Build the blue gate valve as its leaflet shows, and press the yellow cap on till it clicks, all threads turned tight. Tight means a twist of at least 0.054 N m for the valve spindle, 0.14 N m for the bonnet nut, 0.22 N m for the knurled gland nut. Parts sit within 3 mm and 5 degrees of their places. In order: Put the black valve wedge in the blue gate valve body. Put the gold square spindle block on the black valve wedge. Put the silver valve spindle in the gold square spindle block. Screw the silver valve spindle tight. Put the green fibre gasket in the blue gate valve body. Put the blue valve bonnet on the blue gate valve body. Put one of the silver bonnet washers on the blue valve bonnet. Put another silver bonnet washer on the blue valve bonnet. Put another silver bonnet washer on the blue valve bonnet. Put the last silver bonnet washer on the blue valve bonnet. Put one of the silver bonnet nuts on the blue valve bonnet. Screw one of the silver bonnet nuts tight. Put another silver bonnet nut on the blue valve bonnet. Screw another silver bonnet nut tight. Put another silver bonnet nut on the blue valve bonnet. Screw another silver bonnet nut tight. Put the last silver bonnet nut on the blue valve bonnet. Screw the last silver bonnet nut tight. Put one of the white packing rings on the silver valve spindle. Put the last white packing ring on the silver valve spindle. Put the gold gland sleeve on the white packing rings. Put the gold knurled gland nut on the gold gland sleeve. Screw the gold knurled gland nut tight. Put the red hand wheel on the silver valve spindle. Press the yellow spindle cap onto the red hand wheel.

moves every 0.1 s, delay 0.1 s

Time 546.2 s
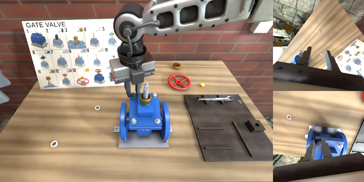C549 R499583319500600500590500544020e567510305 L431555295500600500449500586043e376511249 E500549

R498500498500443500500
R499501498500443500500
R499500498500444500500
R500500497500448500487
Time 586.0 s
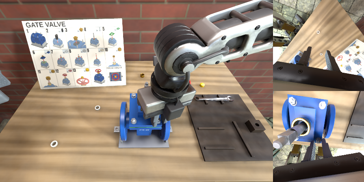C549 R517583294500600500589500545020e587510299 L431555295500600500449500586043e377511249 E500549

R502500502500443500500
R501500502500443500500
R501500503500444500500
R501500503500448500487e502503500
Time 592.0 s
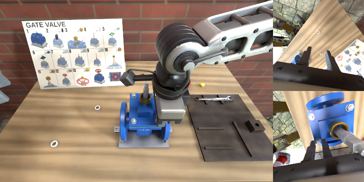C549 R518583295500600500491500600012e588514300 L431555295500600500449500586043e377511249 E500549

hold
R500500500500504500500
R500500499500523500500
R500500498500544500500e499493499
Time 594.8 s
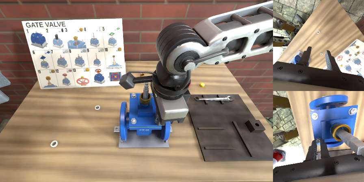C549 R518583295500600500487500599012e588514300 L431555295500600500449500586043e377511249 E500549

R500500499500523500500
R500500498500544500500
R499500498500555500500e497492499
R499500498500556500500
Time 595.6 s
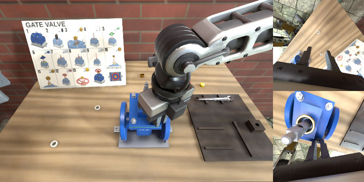C549 R517583294500600500591500541012e587511299 L431554295500600500449500586043e377511249 E500549

R497500500500556500500
R497500500500553500500
R498500500500533500500
R499500500500508500510
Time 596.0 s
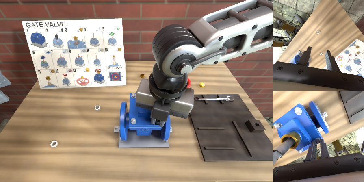C549 R516583294500600500596500472012e585508299 L431555295500600500449500586043e376511249 E500549

R500500500500479500508
R502500500500456500500e503503500
R503501500500445500500
R503501500500444500500
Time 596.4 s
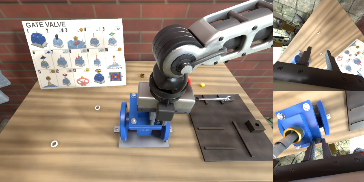C549 R516584294500600500600500504020e585509299 L431555295500600500449500586043e377511249 E500549

R503500501500444500500
R502499502500443500500e504503499
R502500502500443500500
R501500502500444500500
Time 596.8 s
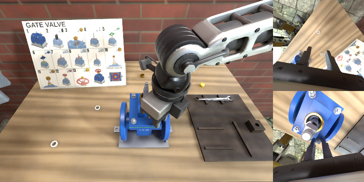C549 R517584294500600500571500570020e587512299 L431555295500600500449500586043e376511249 E500549

R501500502500444500500
R501500503500447500487
R500500502500467500500
R500500500500488500500
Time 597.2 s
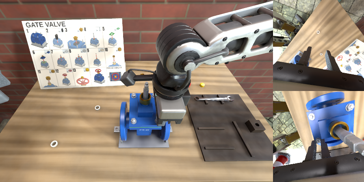C549 R518583295500600500498500600014e589514300 L431555295500600500449500586043e377511249 E500549

hold
hold
hold
R500500499500523500500e498494499
R499500498500546500500
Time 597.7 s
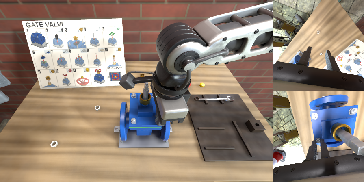C549 R518583295500600500487500599012e589515300 L431555295500600500449500586043e377511249 E500549

R499500498500556500500
R498500498500556500500
R498500498500556500500e496493500
R498500499500557500500
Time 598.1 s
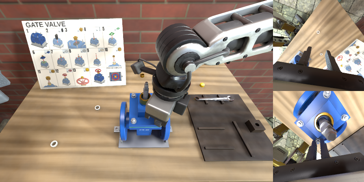C549 R518583295500600500549500587012e588512299 L431554295500600500449500586043e377511249 E500549

R497500499500557500500
R497500500500556500500
R497500500500556500500e494490499
R497500501500553500500
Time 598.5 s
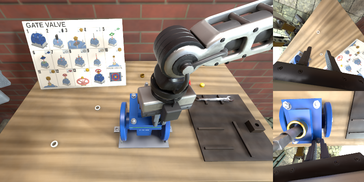C549 R517584294500600500598500522012e586510300 L431555295500600500449500586043e376511249 E500549

R498500501500534500500
R499500500500509500510
R501500500500479500508
R502500500500455500500
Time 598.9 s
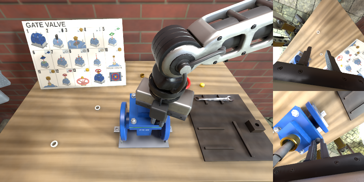C549 R516584294500600500593500462012e585507299 L431555295500600500449500586043e376511249 E500549

R503500500500445500500
R503500500500444500500
R502500501500443500500e503504500
R502501501500443500500
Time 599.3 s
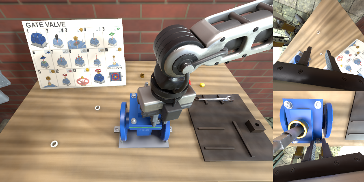C549 R517584294500600500597500525020e587511299 L431555295500600500449500586043e377511249 E500549

R502500502500444500500
R502500502500444500500
R501500503500444500500e502504500
R500500503500447500487
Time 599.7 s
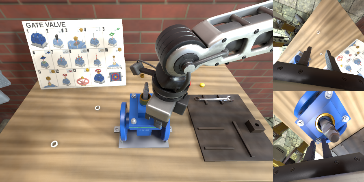C549 R518584295500600500537500593020e588514300 L431555295500600500449500586043e376511249 E500549

R500500501500466500500
hold
hold
R500500500500504500500
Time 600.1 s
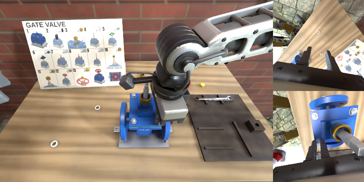C549 R518584295500600500487500599012e588514300 L431555295500600500449500586043e377511249 E500549

R500500499500523500500
R500500498500544500500
R499500498500554500500e498492499
R499500498500556500500
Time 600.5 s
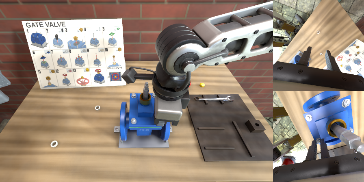C549 R518584295500600500520500598012e588514300 L431555295500600500449500586043e377511249 E500549

R498500498500557500500
R498500498500557500500
R498500499500556500500
R497500499500556500500e495492500
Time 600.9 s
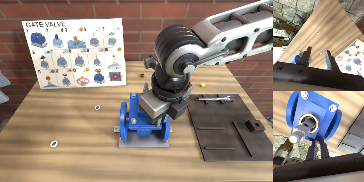C549 R517584294500600500586500551012e587511299 L431555295500600500449500586043e377511249 E500549

R497500500500557500500
R497500500500553500500
R498500500500534500500
hold
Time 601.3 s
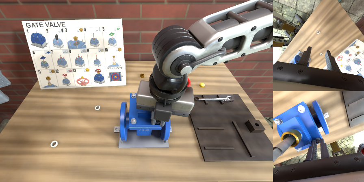C549 R516584294500600500596500473013e585509299 L431555295500600500449500586043e376511249 E500549

hold
R499500501500502500500
hold
hold
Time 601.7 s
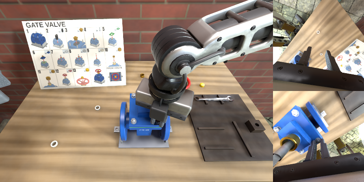C549 R516584294500600500593500462013e585508300 L431555295500600500449500586043e376511249 E500549

R500500500500500500510
R500500500500500500507
hold
hold
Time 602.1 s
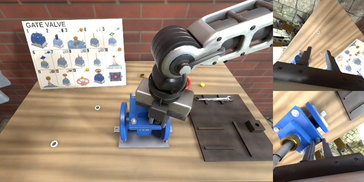C549 R516584294500600500593500462023e585508299 L431555295500600500449500586043e377511249 E500549

hold
hold
hold
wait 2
R500490500500501500500 L504508505500505500500
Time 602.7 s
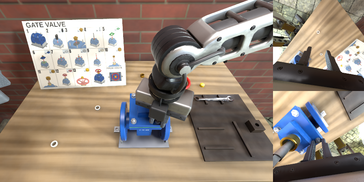C549 R516584294500600500592500462020e585508299 L431555295500600500449500586043e377511249 E500549

R503479500500502500500 L509517511500512500500
R515468501500508500500 L515527519500524500500
R527462501500514500500e532481475 L520535525500535500492e514490531
R539465502500519500500 L523539527500542500500e517492536
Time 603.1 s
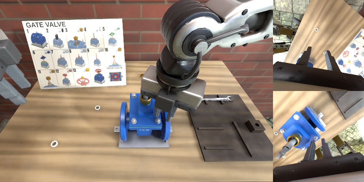C549 R520573294500600500589500454020e589505296 L435564301500600500473500596043e379509254 E500549

R548473502500523500500 L522538527500546500500e519496537
R553480501500525500500 L521536525500549500500e519503536
R555484501500526500500 L520535524501549499500e519507533
R555486502499526499500 L519535524501549499500e521508532
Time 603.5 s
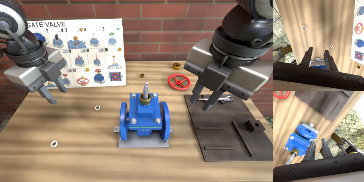C549 R541562295499600501568501427020e609502280 L444580312499600499541501591035e387507270 E500549

R555487502499524499500 L519535525500548500500
R553489502500520499500 L521537526500548500500
R549490502500516499500 L522540526500547499500
R537492502500510499500 L520541524501541499500
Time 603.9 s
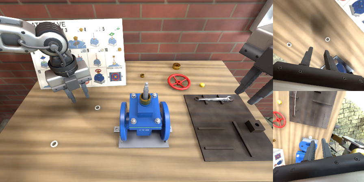C549 R561557296499600500544501410020e624511261 L452593322499600499587501550035e396513285 E500549

R524495502500504499500 L516540521501533499500
R512497501 L510532514501520500500
L505522507500508500500e512508509
L501511502500502500500e504503503
